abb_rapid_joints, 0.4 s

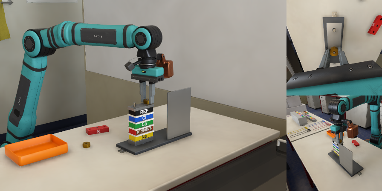R joints 5 16 73 0 90 -88, 823 -63 170, 0 0 -100, -99 12 0, 25. Camera 1417 -1216 521, -45 86 -25, 88 47 0
MoveAbsJ [4.8,16.5,72.9,0.0,90.2,-88.1], vmax, fine, tool0;
g_MoveTo 25.3;

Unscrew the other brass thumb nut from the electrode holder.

MoveAbsJ [4.8,16.5,72.8,0.2,90.4,-148.6], vmax, fine, tool0;
g_MoveTo 0.0;
